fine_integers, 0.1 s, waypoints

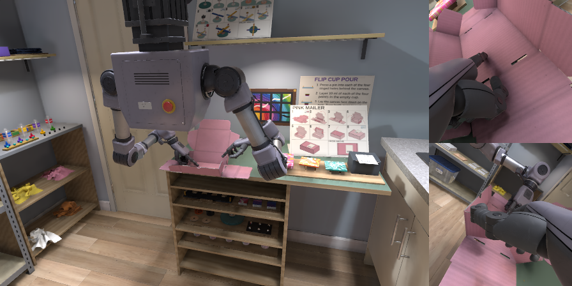R 331 -182 896, -7 24 -97, 4 97 24, 10, tips 74 70 87, 27 117 119, 5 72 114, -13 67 106, -31 60 95. L 371 149 807, -6 11 -99, -4 99 12, 5, tips 33 -77 90, 31 -150 88, 5 -43 73, -11 -40 66, -27 -37 60. Base. Camera -846 -445 1448, 89 29 -36, 29 -96 -4
33054,-18195,89592,-459,-30498,-3691,952,7437,7004,8655,2722,11746,11899,500,7164,11406,-1287,6681,10609,-3105,5995,9479,37123,14925,80749,596,-30746,-1791,483,3299,-7668,8975,3122,-15009,8760,500,-4293,7300,-1129,-4006,6644,-2694,-3715,5995,0,0,0

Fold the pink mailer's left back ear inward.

31523,-14486,89155,111,-30480,-3184,1061,7455,7042,8591,2724,11755,11928,500,7464,11706,-1287,6981,10909,-3121,6378,9887,36600,15345,79454,598,-30582,-2677,174,3299,-7678,9046,3028,-14249,9774,500,-4377,7398,-1106,-4026,6582,-2756,-3740,6040,3,36,-3
